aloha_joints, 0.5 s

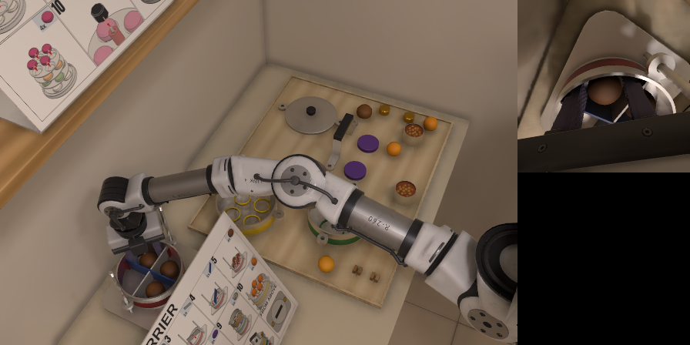R joints 8 99 -125 45 -59 76 71, 913 116 901, -3 -4 -100, -66 -75 5, 44. Torso joints 687. Base. Camera 329 494 1954, 36 -52 -78, -85 -52 -5
[0.138, 1.735, -2.178, 0.780, -1.021, 1.332, 1.238, 0.40, 0.687, 0.000, 0.000, 0.000]

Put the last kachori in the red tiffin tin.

[0.149, 1.806, -2.150, 0.793, -1.002, 1.397, 1.238, 0.40, 0.687, 0.000, 0.000, 0.000]
